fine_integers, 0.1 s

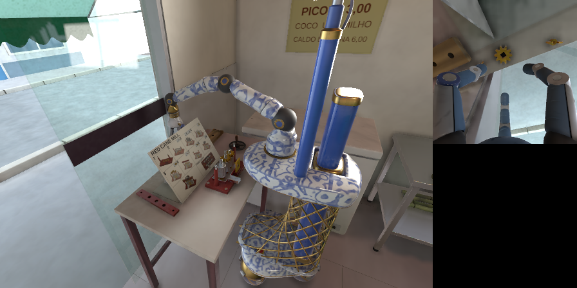R 668 57 144, 0 0 -100, 81 59 0, 72, tips 0 -44 146, 38 22 147, -38 22 146. Base. Camera -74 912 772, 41 -75 -53, -89 -46 -4
66819,5650,14443,14155,28013,-50,7173,0,-4395,14627,3792,2205,14656,-3799,2175,14648,0,0,0

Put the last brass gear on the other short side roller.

66725,5748,9813,14142,28020,-51,7226,0,-4418,14631,3820,2226,14660,-3830,2185,14652,-12,1,0
